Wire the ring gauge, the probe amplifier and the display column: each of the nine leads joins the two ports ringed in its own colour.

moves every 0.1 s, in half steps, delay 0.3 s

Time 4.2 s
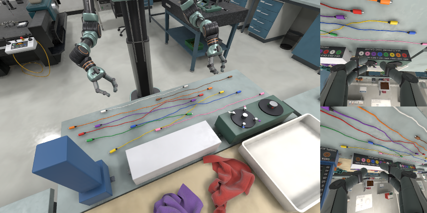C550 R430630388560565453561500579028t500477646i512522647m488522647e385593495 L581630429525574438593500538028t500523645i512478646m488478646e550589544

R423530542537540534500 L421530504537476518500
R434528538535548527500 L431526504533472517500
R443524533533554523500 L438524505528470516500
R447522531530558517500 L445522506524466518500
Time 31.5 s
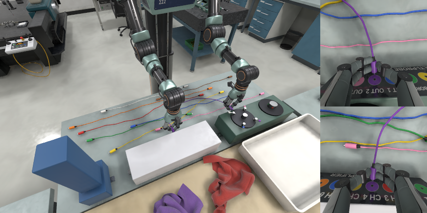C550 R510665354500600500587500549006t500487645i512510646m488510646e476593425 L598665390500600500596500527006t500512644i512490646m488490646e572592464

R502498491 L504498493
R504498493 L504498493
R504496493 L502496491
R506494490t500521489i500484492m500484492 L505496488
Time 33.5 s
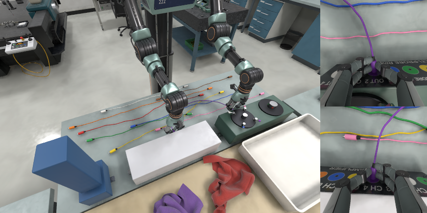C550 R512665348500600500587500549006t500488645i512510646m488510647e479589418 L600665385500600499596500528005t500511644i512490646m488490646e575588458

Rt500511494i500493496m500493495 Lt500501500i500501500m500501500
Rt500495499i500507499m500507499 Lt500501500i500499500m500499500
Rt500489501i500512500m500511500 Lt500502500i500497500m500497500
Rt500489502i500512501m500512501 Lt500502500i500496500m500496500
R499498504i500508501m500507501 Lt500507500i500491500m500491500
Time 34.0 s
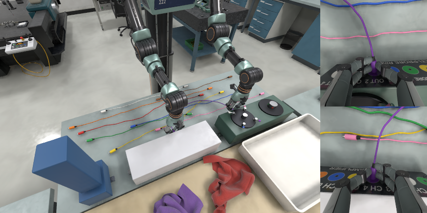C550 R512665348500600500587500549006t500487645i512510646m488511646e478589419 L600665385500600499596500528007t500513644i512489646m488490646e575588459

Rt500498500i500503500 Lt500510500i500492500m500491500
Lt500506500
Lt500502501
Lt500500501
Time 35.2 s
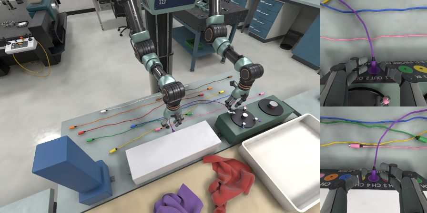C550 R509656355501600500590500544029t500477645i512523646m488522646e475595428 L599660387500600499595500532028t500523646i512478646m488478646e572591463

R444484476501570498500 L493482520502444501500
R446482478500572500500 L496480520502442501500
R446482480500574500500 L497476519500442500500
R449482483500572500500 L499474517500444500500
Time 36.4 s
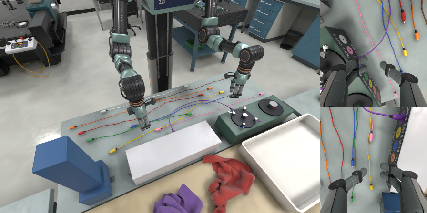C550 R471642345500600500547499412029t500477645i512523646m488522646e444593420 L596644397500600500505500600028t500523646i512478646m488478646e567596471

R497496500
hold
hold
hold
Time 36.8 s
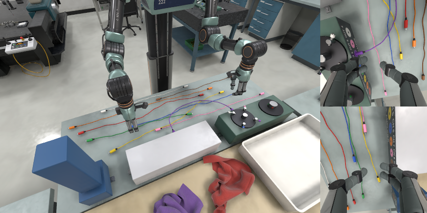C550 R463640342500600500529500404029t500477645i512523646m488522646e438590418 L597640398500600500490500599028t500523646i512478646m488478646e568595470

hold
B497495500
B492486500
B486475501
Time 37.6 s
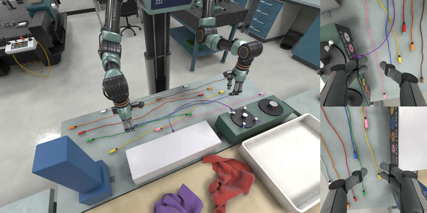C550 R457640343500600500530500405029t500477645i512523646m488522646e432590419 L591640399499600500490500599028t500523646i512478646m488478646e562595471

B468444501
B469444501
B470447501
B472452501
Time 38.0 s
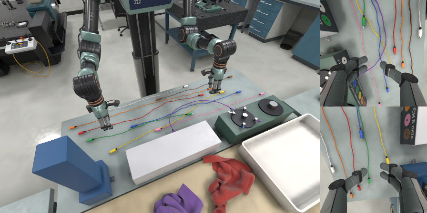C550 R433640346500600500530500405029t500477645i512523646m488522646e408590421 L567640401500600500490500599028t500523646i512478646m488478646e537595474

B476459501
B481466500
B487477500
B493488500
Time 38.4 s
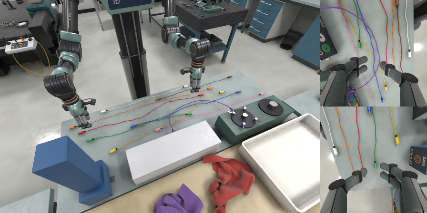C550 R408640348501600500530500405029t500477645i512523646m488522646e382590423 L541640404500600500489500599028t500523646i512478646m488478646e512595477

hold
hold
hold
hold
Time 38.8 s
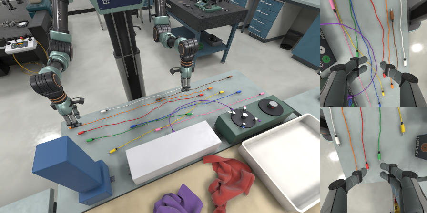C550 R395640350501600500530500405029t500477645i512523646m488522646e370590425 L528639406501600500489500599028t500523646i512478646m488478646e500595478

hold
hold
hold
hold
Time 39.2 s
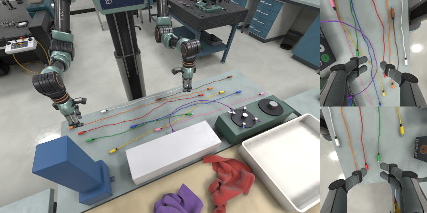C550 R397640349500600500531500405029t500477645i512523646m488522646e370590425 L530640406500600500489500599028t500523646i512478646m488478646e499595478

hold
hold
R500502503 L500502503
R497514503e501516498 L497514503e501516498
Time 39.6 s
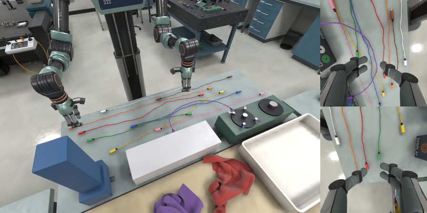C550 R396640349500600500530500405029t500477645i512523646m488522646e370590425 L529640406500600500489500599028t500523646i512478646m488478646e499595478

R499532504e501534498 L499532504e501534498
R500544503e504544498 L500546503e501544498
R502548501e506544500 L502550501e501542498
R502548501e504542498 L502548501e501542498
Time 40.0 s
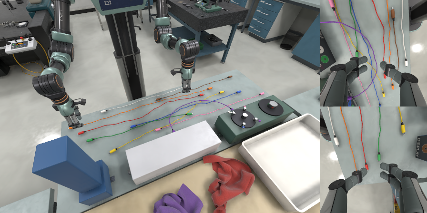C550 R396643350500600500531500405029t500477645i512523646m488522646e370591425 L529643406500600500489500599028t500523646i512478646m488478646e499596478

R500542503e504542498 L500542503e501542498
R500534503e503540497 L500534503e503540497
R499522504e500538494 L500524503e501538496
R500508503
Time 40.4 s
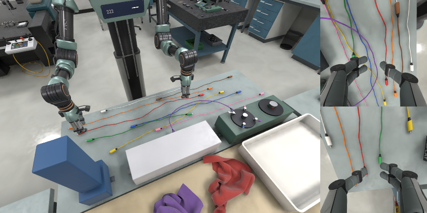C550 R396654349500600500531500405029t500477645i512523646m488522646e370601425 L529653406500600500489500599028t500523646i512478646m488478646e499606479

hold
hold
hold
hold
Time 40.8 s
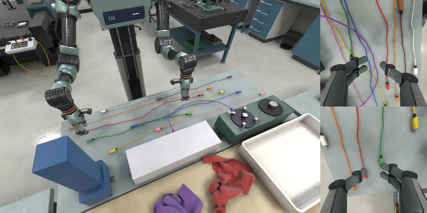C550 R396658349500600500530500405029t500477645i512523646m488522646e370608425 L529658406500600500489500599028t500523646i512478646m488478646e499614478

R501498496 L507500482
R502498488 L516500459
R505498481 L523498436
R508498478 L526500425
R507496480 L524498434
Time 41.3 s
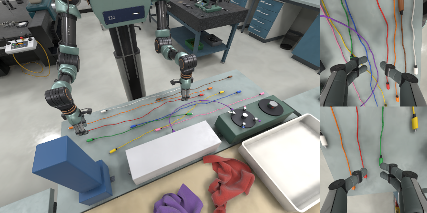C550 R396658349500600500530500405029t500477645i512523646m488522646e370608424 L530658405500600500489500599028t500523646i512478646m488478646e500612477

R503498487500502500500 L519498453
L510496479
R500496503
hold
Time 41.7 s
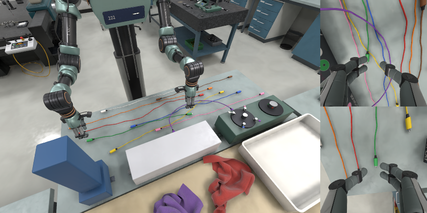C550 R397658344500600500531500405029t500477645i512523646m488522646e374606421 L535658390500600501489499599028t500523646i512478646m488478646e507604464

hold
hold
hold
L500500500
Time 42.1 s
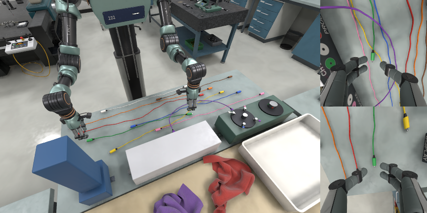C550 R397658344500600500530500404029t500477645i512523646m488522646e374606420 L536658387500600500489500599028t500523646i512478646m488478646e509602462

R500498503 L500500500
hold
hold
R502514501 L502514507t500505500i500495500m500495500
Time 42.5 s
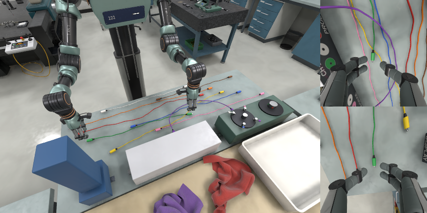C550 R397658343500600500530500404029t500477645i512523646m488522646e374606420 L536658387500600500489500599028t500523646i512478646m488478646e509602462

R503530500 L504530508499502502500t500506500i500494500m500494500
R503544500499500502500 L504546508
R503552500 L503552505
R502554501 L502554504500500500500
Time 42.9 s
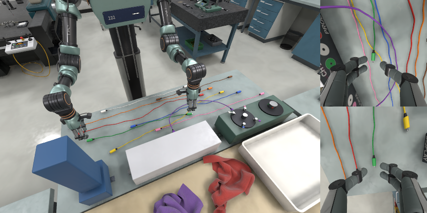C550 R397659343500600500530500404029t500477645i512523646m488522646e375606420 L536659387500600500489500599030t500524646i512477646m488477646e509602462

R502548501 L500548503
R499538502 L500538503
R499524502 L499524504
R500510503 L500510503
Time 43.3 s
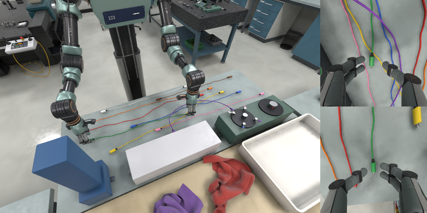C550 R398670343500600500530500404029t500477645i512523646m488522646e378607420 L537670387499600500490500600039t500529646i512472646m488472646e510602462

hold
Rt500503500i500499500m500498500 Lm500499501
Rt500506498i500496499m500494498
Rt500512496i500491498m500490497 Lt500496500i500504500m500503501
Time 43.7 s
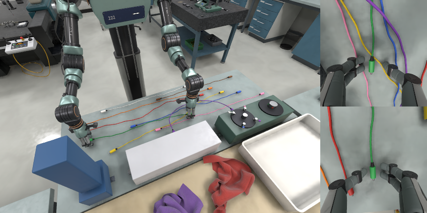C550 R398676343500600499530500404029t500477645i512523646m488522646e379607420 L537676387500600500490500600039t500529646i512472646m488473646e511601461

Rt500520492i500484495m500484495 L498502499t500495500m500504500
R503498503t500523489i500480493m500481493 L500502497t500495500i500504500m500504500
R503496503t500519491m500484494 L498500499t500495500i500504500m500504500
Rt500519490i500483493m500483493 Lt500495500i500504501m500504501
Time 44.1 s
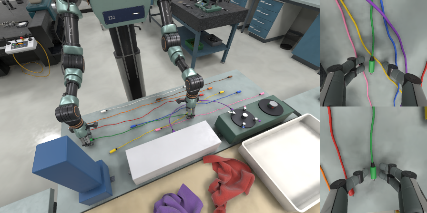C550 R398676343500600500530500405018t500483643i512519645m488517645e379607420 L537676387500600500490500600038t500528646i512473646m488473646e511601461

Rt500516492i500485494m500485494 Lt500495500i500504501m500504501
Rt500511496i500490497m500489497 L499502504t500495500i500505500m500504500
Lt500495500i500506500m500505500
Rt500514494i500487496m500487495 Lt500495500i500506500m500506500
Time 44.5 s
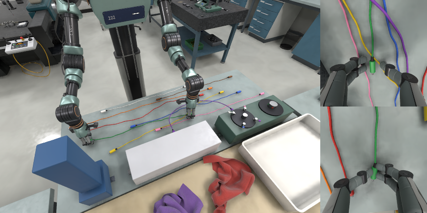C550 R398676343500600499530500404005t500491641i512513644m488511644e379607420 L537676386500600500490500600029t500523646i512478646m488477646e511600460

Rt500517491i500485494m500485493 Lt500495500i500506500
Rt500519489i500483492m500483492 Lt500495500i500506500m500506500
Lt500494500i500501500m500506500
Rt500521489i500481492m500481492 Lt500494500m500506500
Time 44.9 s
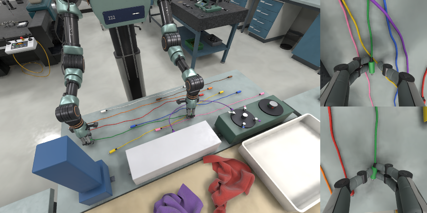C550 R398676343500600499530499404005t500490642i512513645m488511645e379607420 L537676386500600499490500600017t500517646i512484647m488482647e511599460

Rm500481491 Lt500498499i500503499m500502499
Lt500487494i500512496m500510496
Lt500477488i500521492m500518492
Lt500470482i500525488m500524488
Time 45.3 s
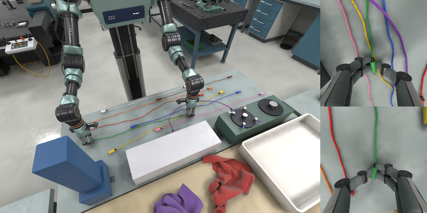C550 R398676343500600499530499404004t500491642i512512645m488511645e379607420 L537676386500600500490500600010t500513647i512486647m488487647e511599460

hold
hold
hold
R500498503 L499498504
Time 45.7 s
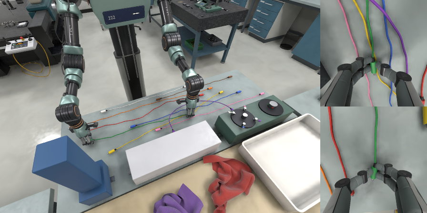C550 R398676343500600499530499404004t500491643i512512645m488511645e379607420 L537676386500600500490500599006t500512645i512489647m488489647e511599459

R506480505 L496492502
R515456507502496501500 L493482502500504500500
R522434511500480500500t500511495i500492497m500487495 L489470504500516500500
R531418510498460499500t500510495i500491496m500490496 L486462504500530500500
